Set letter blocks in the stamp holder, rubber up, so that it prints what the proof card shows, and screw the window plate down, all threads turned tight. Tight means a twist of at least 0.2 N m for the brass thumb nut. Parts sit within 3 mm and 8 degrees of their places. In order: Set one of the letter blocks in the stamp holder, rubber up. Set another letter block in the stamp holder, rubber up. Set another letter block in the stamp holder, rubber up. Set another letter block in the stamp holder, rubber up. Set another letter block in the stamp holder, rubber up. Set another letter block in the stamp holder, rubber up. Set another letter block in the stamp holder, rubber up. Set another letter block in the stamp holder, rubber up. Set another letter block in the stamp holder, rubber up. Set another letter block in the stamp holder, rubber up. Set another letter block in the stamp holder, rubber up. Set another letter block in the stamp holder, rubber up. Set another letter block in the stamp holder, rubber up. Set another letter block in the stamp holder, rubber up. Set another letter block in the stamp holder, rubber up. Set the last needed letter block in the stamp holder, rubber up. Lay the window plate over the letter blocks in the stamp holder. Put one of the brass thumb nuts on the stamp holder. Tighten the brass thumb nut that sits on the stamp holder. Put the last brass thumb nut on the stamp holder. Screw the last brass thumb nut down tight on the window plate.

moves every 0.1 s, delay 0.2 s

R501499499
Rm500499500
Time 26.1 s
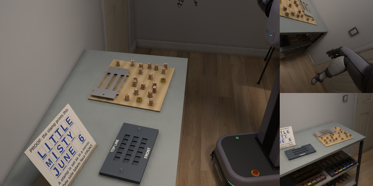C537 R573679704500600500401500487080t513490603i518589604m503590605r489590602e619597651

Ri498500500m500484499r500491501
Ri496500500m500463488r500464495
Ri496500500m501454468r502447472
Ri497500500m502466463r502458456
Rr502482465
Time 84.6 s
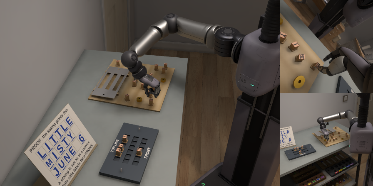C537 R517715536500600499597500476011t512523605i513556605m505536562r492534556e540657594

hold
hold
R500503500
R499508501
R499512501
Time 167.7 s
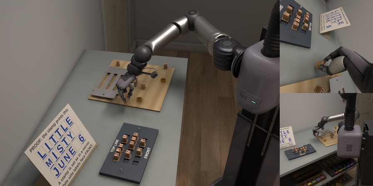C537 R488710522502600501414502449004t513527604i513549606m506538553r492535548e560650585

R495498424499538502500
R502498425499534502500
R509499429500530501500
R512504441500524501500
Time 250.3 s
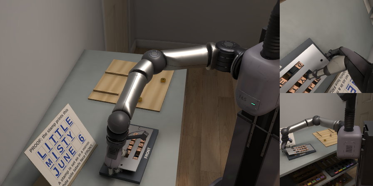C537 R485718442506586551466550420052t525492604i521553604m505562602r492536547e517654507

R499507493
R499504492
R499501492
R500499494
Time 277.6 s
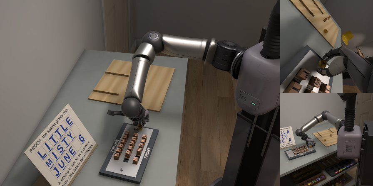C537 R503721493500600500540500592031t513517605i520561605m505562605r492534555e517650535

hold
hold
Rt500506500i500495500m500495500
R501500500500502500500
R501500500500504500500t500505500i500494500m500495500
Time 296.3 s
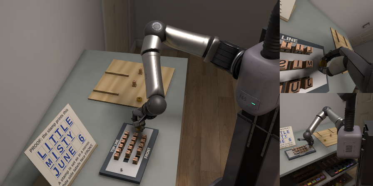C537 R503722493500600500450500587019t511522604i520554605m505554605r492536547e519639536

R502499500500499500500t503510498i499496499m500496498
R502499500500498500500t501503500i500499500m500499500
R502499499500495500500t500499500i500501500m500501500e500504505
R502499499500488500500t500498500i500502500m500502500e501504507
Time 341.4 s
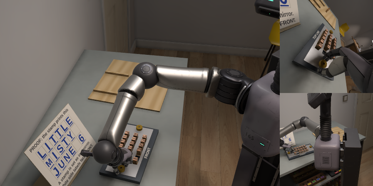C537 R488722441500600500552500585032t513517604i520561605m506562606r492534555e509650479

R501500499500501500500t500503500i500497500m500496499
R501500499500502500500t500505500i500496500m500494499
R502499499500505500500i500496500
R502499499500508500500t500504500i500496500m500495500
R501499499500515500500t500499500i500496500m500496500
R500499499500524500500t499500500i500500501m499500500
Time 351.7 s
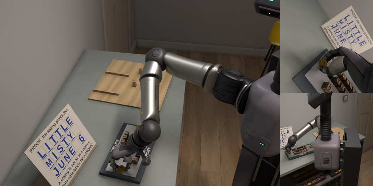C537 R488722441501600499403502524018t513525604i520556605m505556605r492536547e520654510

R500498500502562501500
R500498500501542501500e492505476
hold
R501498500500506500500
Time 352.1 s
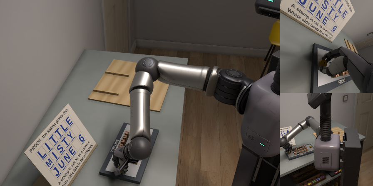C537 R488722440500600500449500586018t512524604i520555605m505555605r492536547e512652491

R501498500
Rt501509498i499497499m500496499r500501500
Rt501506499i499498499m500497499
R501499500500498500500t500502500i500499500m500499500r500499500
R501499500500497500500t500499500i500501500m500501500r500499500
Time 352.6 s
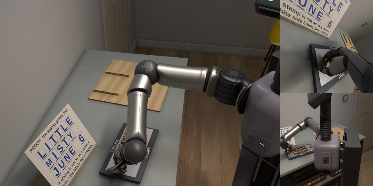C537 R488722441500600500459500591019t512523604i520555605m505555605r492536547e511654488

R501499499500494500500t500498500i500502500m500502500
R501499498500487500500t500497500i500503500m500503500
R502499498500467501500t500496500i500504500m500504500
R503499498500448501500t500497500i500502500
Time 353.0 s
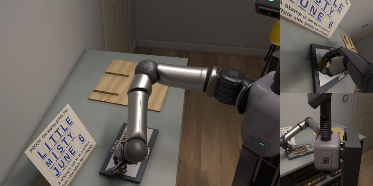C537 R488722441500600500455500589022t512521604i520557605m505556606r492535547e511653489

R504499499500435500500i500501500m500503500r500500501
R504499500500431500500t501499500i500501500r500499504
R503499501500430500500r500498505
R503499501500431501500i500502500r500499505
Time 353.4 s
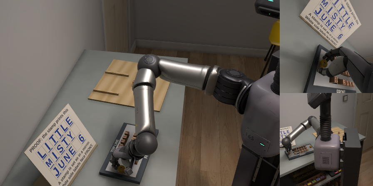C537 R488722440500600500416500554029t512518604i520560605m505560606r492535547e514652498

R502499501500434501500r500500504
R502500501500437501500r500500503
R500500501500442501500
R499499501499446501500
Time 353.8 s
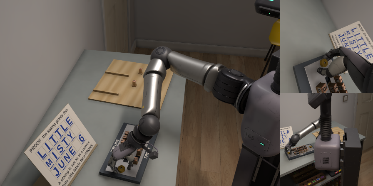C537 R489722440501600500404501472031t513517604i520561605m505562606r492534553e527657518

R499498501499450501500
R499498501499451501500
R499499500499452501500
R499499499499450500500m500499499
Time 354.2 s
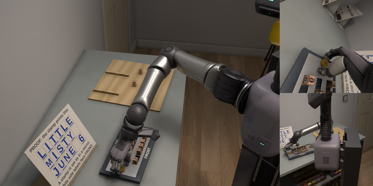C537 R489722441501600500444501417032t513517604i520562605m505562606r492534555e534660525

R499499499500445500500
R499498499500438500500
R499498498499433500500e465488458
R499498498499431500500
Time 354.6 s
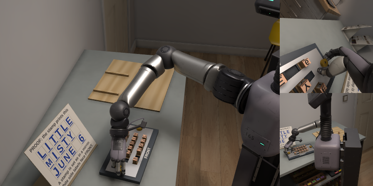C537 R488722442500600501502501400032t513517604i520562605m505562605r492534555e529657520

R500498497499430500500
R500498497499430500500e473496445
R500499497500430500500
R500500498500430500500
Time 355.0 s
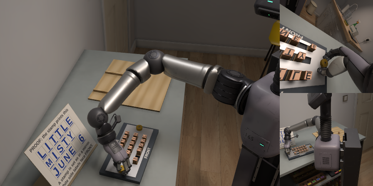C537 R487722442499600500582501443031t513517604i520562605m505562605r492534555e514653498

R500499498501430500500
R501499498501430500500
R502498499501430500500e496494474
R504499500500433500500
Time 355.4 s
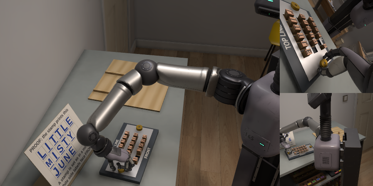C537 R487722441500600499596501527031t513517604i520562605m505561605r492534555e510651482

R504499500500452500500
R503499500500475500500
hold
hold
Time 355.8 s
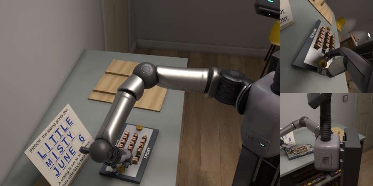C537 R488722441500600500558500582031t513517604i520562605m505561605r492534555e509649478

hold
R501499500500502500500t500503500i500498500m500498500
R501499500500503500500t500505500i500491500m500496500
R501499500500505500500i500496500
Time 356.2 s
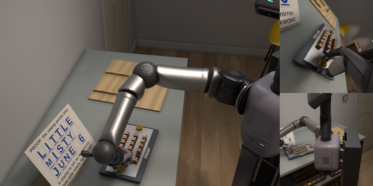C537 R488722441500600500552500586031t513517604i520562605m505561605r492534555e509649478

R501499499500508500500t500504500i500496500m500496500
R501499499500515500500t500499500i500497500m500496500
R501499499500524500500m500496500
R500500499500540500500t500503499i499500500m501500500e500509507
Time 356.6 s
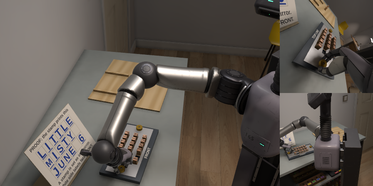C537 R488722441500600500558500581022t513522605i520556605m505557605r492534555e509649478

R499500498500554500500t501510498i499498499m500498499r500500499
R499500499500563500500t501515496i499495498m500495498r500500497
R500499500500566500500t502511497
R500499501500568500500i499492498r500500498
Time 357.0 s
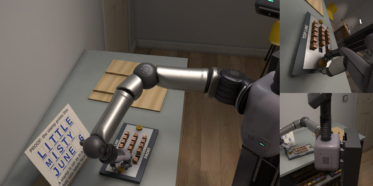C537 R487722440500600500586500551021t512523604i520556605m506557605r492534555e509651480

R501499501500568500500t502510497m499493497r500500498
R501499502500568500500r500500498e519506553
R501499502500568500500r500500498
R501499502499568500500
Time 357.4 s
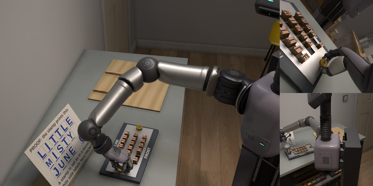C537 R487722441499600500592501460019t512524604i520556605m505556605r492534551e514653498

R502499501499567500500r500500498
R502499501499564500500
R502499501499560500500
R502499500499555500500r500501499
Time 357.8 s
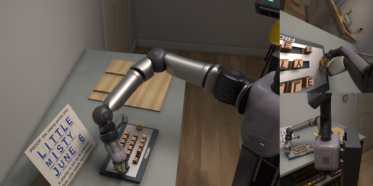C537 R487722441500600501541501409019t512525603i520557605m504556605r492534549e522655513

R503499500500552501500
R503499500500549501500
R503499500500549501500
R503499500500549501500t501510498i498491498m501493498r500501499
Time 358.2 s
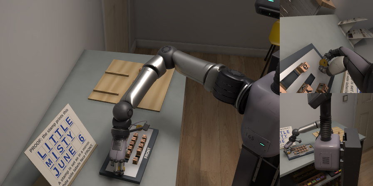C537 R488722441501600500464501407019t513525603i520557605m504557605r492535548e533659524

R503499499500552501500
R503499499501557501500
R502499499501563501500
R502499498501567501500
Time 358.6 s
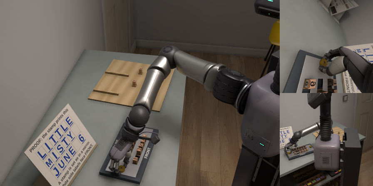C537 R488722441501600500421501438019t512525604i520557606m505557605r492536547e533659524

R502499498501568502500e459485445
R502499498501568502500
R501499498502568501500
R500499500502568500500
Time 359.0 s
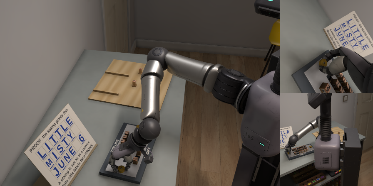C537 R488722441501600499403501524019t512525604i520557606m506557605r492536547e517653505

R500499500502562500500e485501458
R500499500501542501500
hold
Rt503510497i499495498m499496498
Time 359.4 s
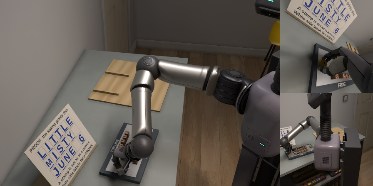C537 R488722440500600499449501586019t512523604i520555605m506556605r492536547e511652489

R501499500500501500500t503508498i500496499m499497499
hold
Rm500498499
Rt501506498i499497499m500498499
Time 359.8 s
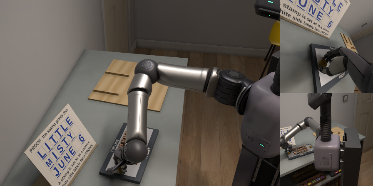C537 R488722441500600499458500591020t512523604i520555605m505555605r492536547e511653488

R501499500501499500500t500502500i500499500m500499500
R501499500501497500500t500499500i500501500m500501500
R501499499500494500500t500498500i500502500m500502500
R501499499500488500500t500497500i500504500m500504500
R501499498500473500500t500496500i500504500m500504500
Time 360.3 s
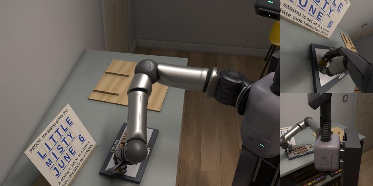C537 R488722441500600500456500590022t512521604i520556605m505556605r492536547e511652488

R502499498500459500500r500499502
R502499499500449500500i500502500m500502500r500499504
R503499500500446501500r500499505
R503499500500445501500r500499505
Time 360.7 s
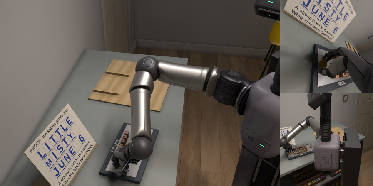C537 R488722440500600500427500569030t512518604i520561605m505560605r492535548e513651496

R502499500500446500500t501500500r500499504
R501499500500446500500r500500503
R499499500500450501500
R499499500500466501500
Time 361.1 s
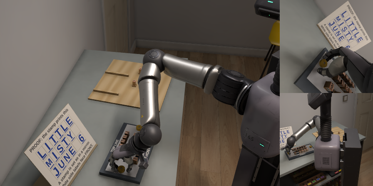C537 R488722440500600500401500516031t512517604i520561605m505561605r492534553e519653508

R499499500500483501500
hold
hold
hold
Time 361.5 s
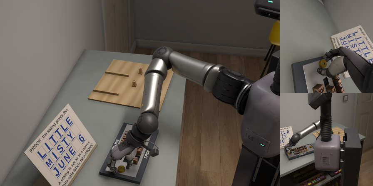C537 R488722440500600500405499470031t513517604i520561605m505561605r492534555e528658519

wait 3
R501500499
hold
hold
Rt500501500i500499500
R500500500500501500500t500505500i500494500m500496500
R500500500500503500500
R501500500500505500500t500504500i500494500m500496500
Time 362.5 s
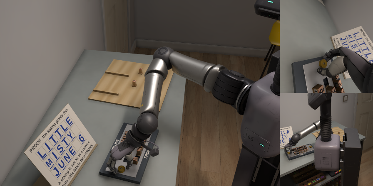C537 R488722440500600500405500470030t513518604i520561605m505561605r492534555e528658519

R501499499500508500500i500496500m500496500
R502499499500514500500t500499500i500499500m500496500
R502500500500523500500t500504499i499497499m500499500
R503500499500538499500t501508498i499495498m500498499r500500498e476489470
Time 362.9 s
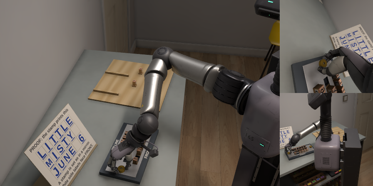C537 R488722441500600500403500477022t513521605i521555606m505556605r492534555e526657517

R503500499500552499500t501506499i499496499m500499499
R502499498500561500500t501506499i499495499m500497499r500500498e469490447
R501499499501564500500t501506499i499494499r500500498
R500499499501565500500t501508498i499493498m500496498r500500498
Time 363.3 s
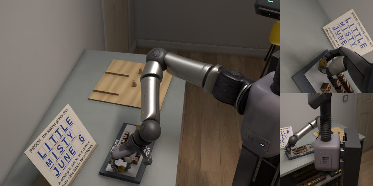C537 R488722440501600499403501526020t513524604i521556606m505556605r492534553e517653504

R500499500501561500500t501509498m500496498r500500498
R500499500501542501500t501510497i498493498m500495498r500500498e492504475
R501499500500521501500t502512497r500500498
R501499501r500500498
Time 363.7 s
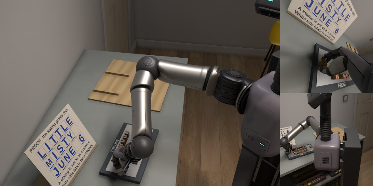C537 R488722440500600500449500586019t512523604i521554605m505556604r492534551e511652488

Ri499493498r500500498
hold
Rt503509498i499495499m500497499r500501499
R501499500500499500500t501503500i499498500m500499500r500500501
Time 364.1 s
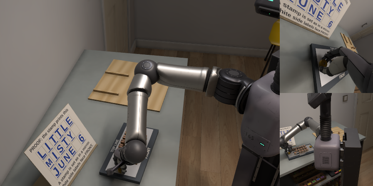C537 R488722440500600500458500591019t511523604i520554605m505555604r492534548e511653488

R501499500500497500500t500499500i500501500m500501500
R501500500500494500500t500498500i500502500m500502500
R501500499500489500500t500497500i500504500m500504500
R502500498500473500500t500497500i500504500
R502499498500456500500i500504500m500502500r500500501
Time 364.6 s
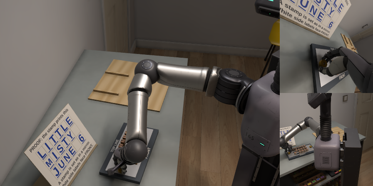C537 R487722441500600500455500590022t511521604i520555606m505556605r492534549e511653488

R503499499500444500500t501499500r500500503
R503499500500440500500
R503499500500439501500r500500503
R502499500500439501500
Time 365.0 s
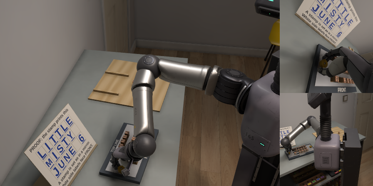C537 R488723440500600500420501560028t511519604i520560606m505560605r492534550e513652496

R502499500500439501500r500500502
R502499501500439500500m500501501
R500499500500441500500
R498499500500445501500
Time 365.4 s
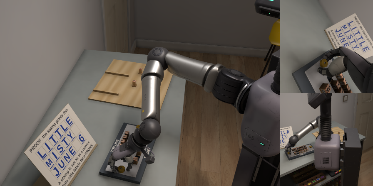C537 R488723440500600500401500489029t512518604i520560606m505560605r492534553e524655515

R498499499499459501500
R498499498499478501500
hold
Rr500500501
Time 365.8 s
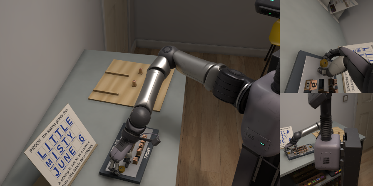C537 R488723441501600500428501430029t512518604i520560606m505560606r492534554e533659524

hold
Rt501502500i500497500m500498500
Rt501505500i500494500m500494500
R500499499i500494500
Rt500505500i500494500m500494500
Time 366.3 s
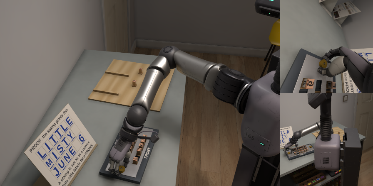C537 R488722440500600500433500425028t512519604i520560606m505560606r492534555e533659524

Rt501509498i499495499m500496498
Rt502523492i498489496m500490495r500500498
Rt504534484i497484493m499485492
R499499499500504501500t504532485r500500498
R499499499500510501500t504532485i497484494m500484493r500500498
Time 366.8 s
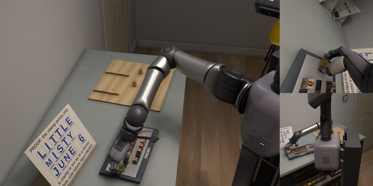C537 R488723440500600500433500425018t513523604i520553605m505554605r492534554e533659524

R498498499500516500500t502531486r500500498
R498498499500518500500t502530487m500485494r500500498
R499499499500514500500t502528488i498486495m499486494r500500498
R499499500500508501500t502526490i498487496m499487495r500500498
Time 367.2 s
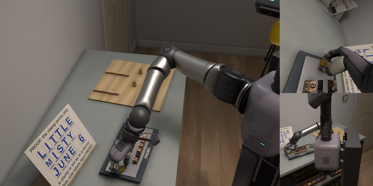C537 R488723440500600500423500436018t513523604i520553605m506554605r492534551e532659523

Rt503523491i499489496m500488495r500500498
Rt502521493i498491497m500489496r500500498
Rt502519494i498491497m500490496r500501498
R499499500500501500500t502519494i498492497m499491496
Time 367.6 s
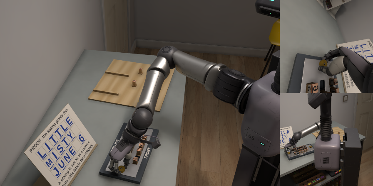C537 R488722440500600500419500442018t512523604i520553605m506554606r492534548e532659523

R499499500500507500500t502519494
R499499501500517500500t502520493r499501499
R499499501500524500500t503523492i498490497m500489496
R499499500500527500500t504526490i498488496m500488494
R499499500500522500500t505527489i498487496m499487494
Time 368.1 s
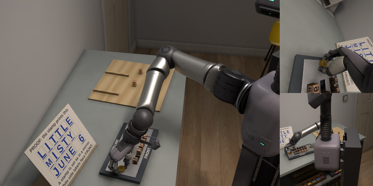C537 R488722440500600500414500448018t512523604i520553605m505554605r492535547e531658522

Ri498488496
Rt506526490
Ri497489496m500488495
Rt507524491i497490496m500489495
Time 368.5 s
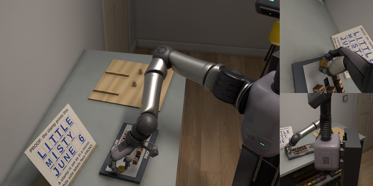C537 R488723440500600500404500472017t510523604i521552605m505554605r491536547e527656518

Rt507522492i497491497m500490496
R499499501500505500500
R499499501500511500500t506522493
R499499501500516500500
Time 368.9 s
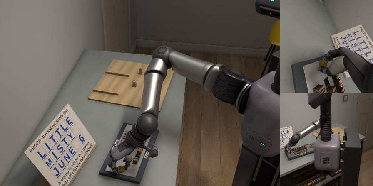C537 R488723440500600499404500473017t511523604i520553605m505554605r491536547e527656518

R499499500501517500500t505521493m500491497e489497489
R499499500501514501500t506521493
hold
Rt507521493i498491497
